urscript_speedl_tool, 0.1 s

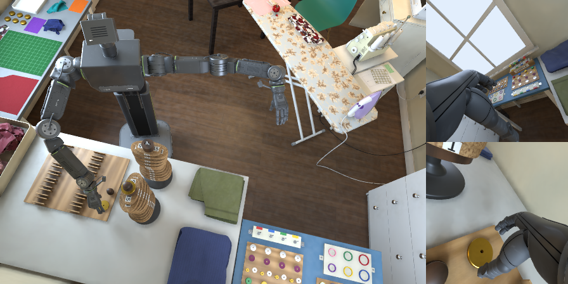R -491 1509 301, 0 100 0, 30 0 -95, 70, tips 13 -2 104, 20 81 105, 6 80 106, -9 33 56, -18 33 50. L 387 1078 650, 6 95 -30, -20 30 93, 81, tips 13 10 103, 18 -89 104, 3 -90 105, -11 -90 102, -24 -88 86. Base. Camera 1569, 7 90 42, 100 -8 0

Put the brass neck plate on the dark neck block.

speedl(in_tool([0.001, -0.002, 0.077, 0.00, 0.00, 0.00]), a=5) # right
rq_move(36) # right
set_thumb([0.000, 0.000, 0.000]) # right
set_index([0.000, 0.000, 0.000]) # right
set_middle([0.000, 0.000, 0.000]) # right
set_ring([0.000, 0.000, 0.000]) # right
set_little([0.000, 0.000, 0.000]) # right
speedl(in_tool([0.000, 0.000, 0.000, 0.00, 0.00, 0.00]), a=5) # left
rq_move(0) # left
set_thumb([0.000, 0.000, 0.000]) # left
set_index([0.000, 0.000, 0.000]) # left
set_middle([0.000, 0.000, 0.000]) # left
set_ring([0.000, 0.000, 0.000]) # left
set_little([0.000, 0.000, 0.000]) # left
set_base([0.000, 0.000, 0.00])
